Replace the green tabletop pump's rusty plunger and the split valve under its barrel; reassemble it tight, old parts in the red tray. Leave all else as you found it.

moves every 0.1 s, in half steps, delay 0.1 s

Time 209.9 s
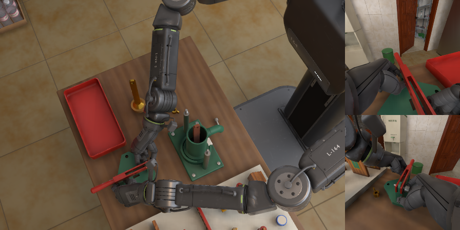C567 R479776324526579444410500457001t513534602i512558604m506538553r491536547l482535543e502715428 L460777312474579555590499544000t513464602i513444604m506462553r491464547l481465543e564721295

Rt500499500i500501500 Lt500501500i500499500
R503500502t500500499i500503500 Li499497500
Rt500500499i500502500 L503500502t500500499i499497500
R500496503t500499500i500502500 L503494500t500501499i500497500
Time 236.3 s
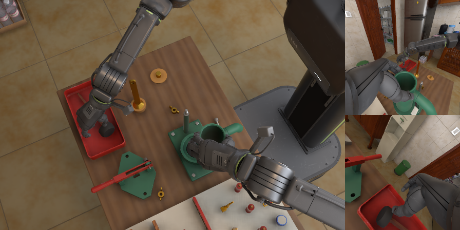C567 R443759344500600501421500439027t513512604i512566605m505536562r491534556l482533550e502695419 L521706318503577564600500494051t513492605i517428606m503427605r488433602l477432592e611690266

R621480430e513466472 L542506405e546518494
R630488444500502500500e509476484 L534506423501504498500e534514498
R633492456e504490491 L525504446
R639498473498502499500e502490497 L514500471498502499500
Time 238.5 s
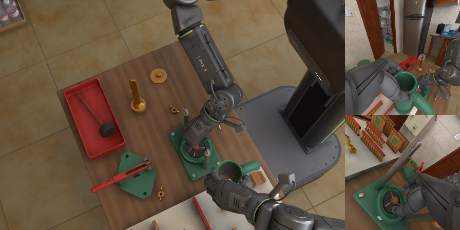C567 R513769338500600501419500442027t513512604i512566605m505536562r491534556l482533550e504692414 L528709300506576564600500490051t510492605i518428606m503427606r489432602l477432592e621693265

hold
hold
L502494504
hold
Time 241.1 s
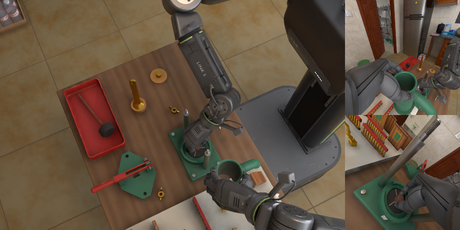C567 R513776338500600500419500442006t513525604i513550606m506536556r491534551l482534546e504697413 L528708300506576564600500490051t512492605i518428606m503427606r489433602l477432592e621693265

R496440502
R480432497500498500500m500501498r500501498l500501498
R458426494500496500500e501452523
R431428489500494500500e500456527
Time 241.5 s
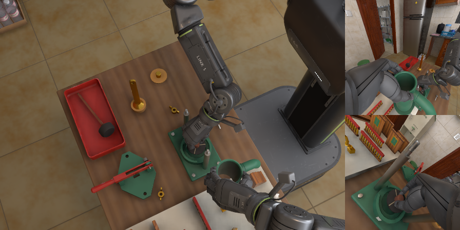C567 R512768338500600500419500442006t513525604i513550606m506537554r492534549l482534544e504691415 L528708300506576564600500490051t512492605i518428606m503427606r489433602l477432592e621693265

R407434489500494500500r500501499e500464527
R389444493500494500500e498478530
R378454498500494500500e497490525
R372464506500494500500e495500524
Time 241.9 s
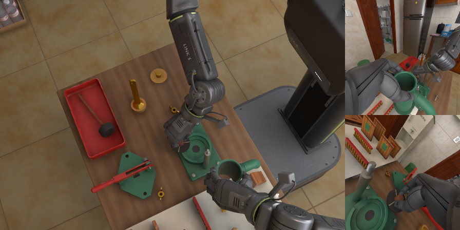C567 R498757336500600500421500439006t513525604i513550606m506538553r492535548l482535543e504684420 L528708300506576564600500490051t512492605i518428606m503427606r489433602l477432592e621693265

R369472510499494502500e495508521
R367480519499494502500e493520517
R368488528499492502500e492526514
R371496534499492502500e492534511
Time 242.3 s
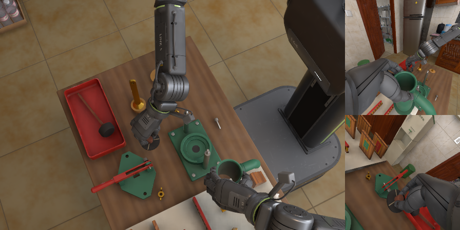C567 R477753336500600501423501436006t513525604i513550606m506538553r492536548l482535543e503685424 L528708300506576564600500490051t512492605i518428606m503427606r489433602l477432592e621693265

R372502543499494502500e492538507
R376510548499494502500e493546502
R378518555499494502500e495550496
R385530559499494502500
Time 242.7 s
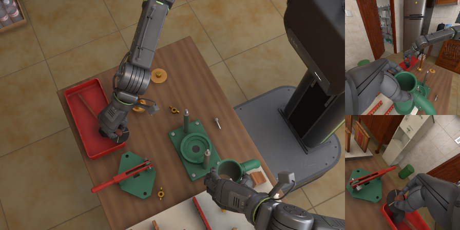C567 R455752342501600500426501433006t513525604i513550606m506538553r492536548l482535543e502690426 L528708300506576564600500490051t512492605i518428606m503427606r489433602l477432592e621693265

R395540562499494502500
R413552558499494502500
R437562548
R462564534500496503500
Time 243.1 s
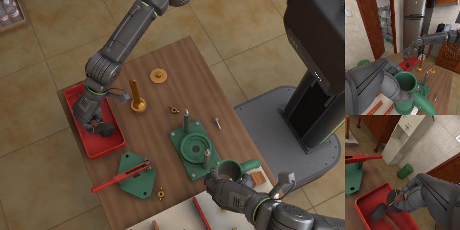C567 R437758351501600500428500430006t513525604i513550606m506538553r492536548l482535543e501700424 L528708300506576564600500490051t512492605i518428606m503427606r489433602l477432592e621693265

R482554521
R495536511
R501518506
R503506502500500500500
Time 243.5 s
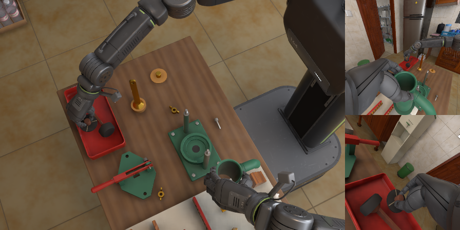C567 R431768355500600500430500429006t513525604i513550606m506538553r492536548l482535543e502708421 L528708300506576564600500490051t512492605i518428606m503427606r489433602l477432592e622693265

hold
R505498504
Lt508450479m500518496r501508499
hold
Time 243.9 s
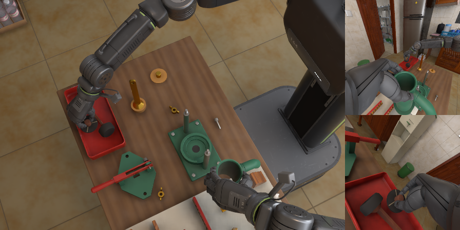C567 R431769355500600500430500429006t513525604i513550606m506538553r492536548l482535543e502709421 L528708300506576564600500490051t512492605i518428606m503427606r489433602l477432592e622693265

R504500505
R503514502
R504530501
R506546499
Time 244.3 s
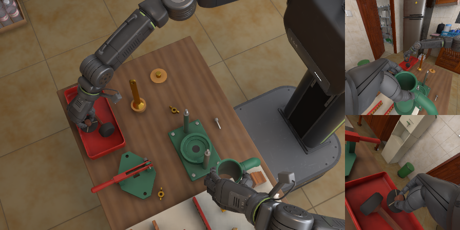C567 R431769355500600500430500429006t513525604i513550606m506538553r492536548l482535543e502709421 L528708300506576564600500490051t515492605i517428606m502428606r488434602l477432592e622693265

R507552500
R506548502
R505538504 Lt504450478m502517496
R505522504
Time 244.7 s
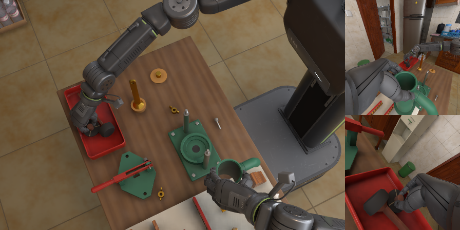C567 R431777355500600500430500429006t513525604i513550606m506538553r492536548l482535543e504715417 L528708300506576564600500490051t515492605i517428606m502428606r488434602l477432592e621693265

hold
hold
hold
hold
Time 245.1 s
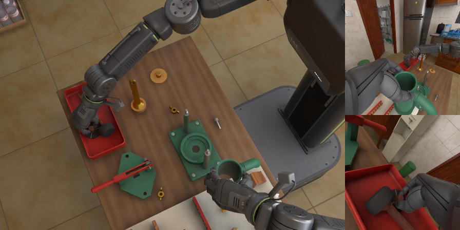C567 R431781355500600500430500429006t513525604i513550606m506538553r492536548l482535543e505717415 L528708300506576564600500490051t513492605i518428606m503428606r488434602l477432592e622693265

hold
R506496505
R506494505
R506494505
Lt504450479r502508499
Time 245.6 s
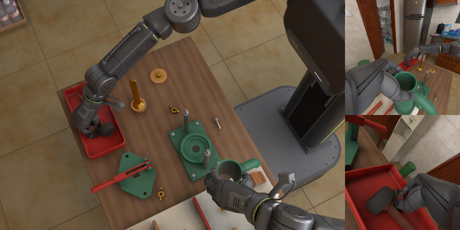C567 R432780355500600500430500429006t513525604i513550606m506538553r492536548l482535543e505717416 L528708300506576564600500490051t513492605i518428606m503428606r488433602l477432592e621693265

hold
hold
Rt500506498i501494498
R504494505t501500500i500499500
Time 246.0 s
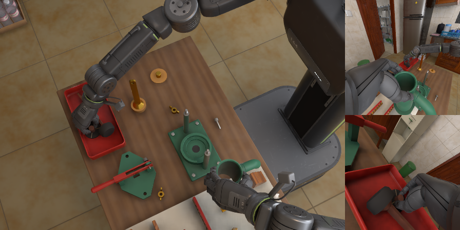C567 R432780355500600500430500429006t513525604i513550606m506538553r492536548l482535543e504717416 L528708300506576564600500490051t512492605i518428606m503428606r489433602l477432592e621693265

Rt500499500i500501500
R505492504t500499500i500502500
R506478505t500498500i500502500
R506460505t500497500i500503500
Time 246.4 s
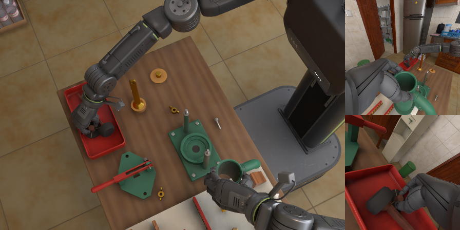C567 R432780355500600500430500429009t513523605i513552606m506538553r492536548l482535543e504716417 L528708300506576564600500490051t512492605i518428606m503428606r489433602l477432592e621693265

R507442508t500492500i500510500m500500502r500499502l500500502e486458522
R507432515t500489500i500513500m500499506r500497503l500499503
R514428538500504500500t500492500m500500505r500499505l500498505
R526428566500506500500t500497500m500500505
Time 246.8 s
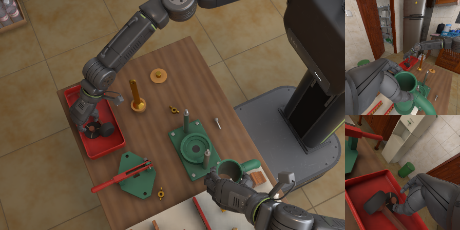C567 R432771356500600500430500429023t513514605i513563606m506537557r492533550l482534545e502710421 L528708300506576564600500490051t512492605i518428606m503428606r489433602l477432592e621693265

R543434593500508500500m500500504r500500502l500500502
R560442611498508499500r500500502l501500501
R574456619498508499500l501500501
R587468618498508499500r500500502
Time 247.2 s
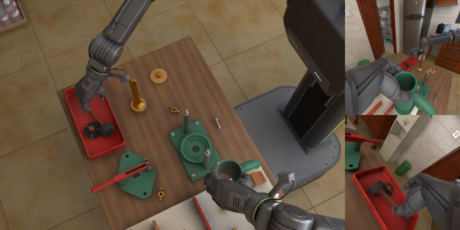C567 R439761370499600500426499432026t513513605i513566606m506537562r492534554l482533548e500699441 L528708300506576564600500490051t512492605i518428606m503428606r489433602l477432592e622693265

R596484612500508497500l500500501e539472637
R605496607500508497500l500500501e546486627
R611510599501508498500e551496617
R617524588501508498500e554510606 Lt507450479r501508499
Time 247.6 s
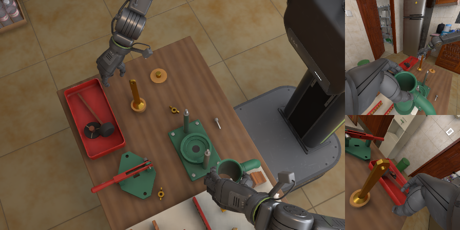C567 R454758388499600499423499436026t513513605i513566606m506537562r492534555l482533550e506693465 L528708300506576564600500490051t512492605i518428606m503428606r489433602l477432592e621693265

R619540577501508498500
R620550566500508497500
R609558550500506497500
R593562536501506498500
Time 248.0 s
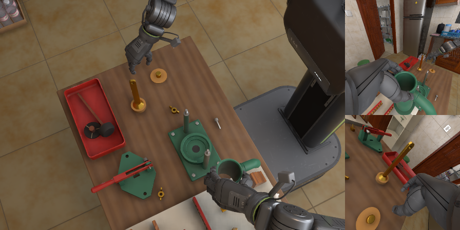C567 R473765401499600499420499440026t513513605i513566606m506537562r492534555l482533550e515696482 L528708301506576564600500490051t512492605i518428606m503428606r489433602l477432592e621694265

R565556523501504498500
R541546512
R520528507
hold
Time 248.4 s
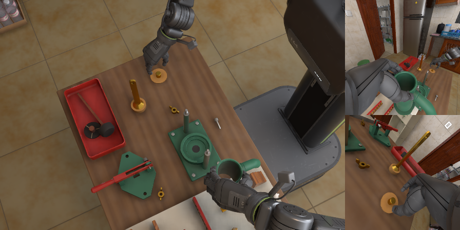C567 R483774404500600500419500442026t513513605i513566606m506537562r492534555l482533550e519701487 L528708300506576564600500490051t512492605i518428606m503428606r489433602l477432592e621694265

hold
R502500501
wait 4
R500500500
hold
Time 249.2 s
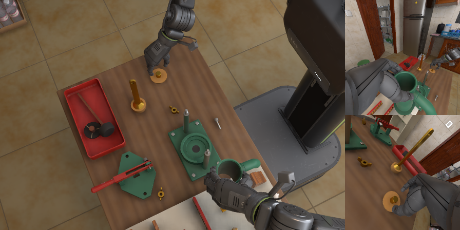C567 R484775404500600500419500442026t513513605i513566606m506537562r492534555l482533550e519702487 L528708301506576564600500490051t512492605i518428606m503428606r489433602l477432592e621694265

hold
hold
hold
R502512501t500505500i500494500
R500524500
